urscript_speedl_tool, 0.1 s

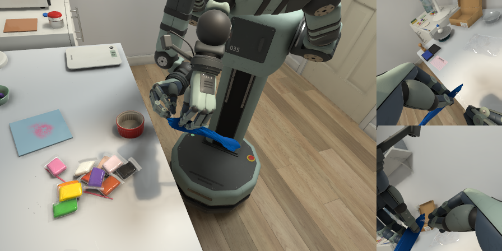R 2 381 433, 28 6 -96, -91 -29 -29, 0, tips 11 35 105, 18 43 106, 2 41 107, -10 38 102. L 33 378 388, -29 96 -3, -22 -4 97, 0, tips 13 -28 106, 17 -38 104, 3 -40 105, -11 -40 103. Camera 623, 8 70 71, 99 -11 0

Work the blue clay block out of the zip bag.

speedl(in_tool([0.005, 0.003, -0.007, 0.00, 0.00, 0.00]), a=5) # right
rq_move(255) # right
set_thumb([0.000, 0.000, 0.000]) # right
set_index([0.000, 0.000, 0.000]) # right
set_middle([0.000, 0.000, 0.000]) # right
set_ring([0.000, 0.000, 0.000]) # right
speedl(in_tool([0.000, 0.000, 0.000, 0.00, 0.00, 0.00]), a=5) # left
rq_move(255) # left
set_thumb([0.000, 0.000, 0.000]) # left
set_index([0.000, 0.000, 0.000]) # left
set_middle([0.000, 0.000, 0.000]) # left
set_ring([0.000, 0.000, 0.000]) # left
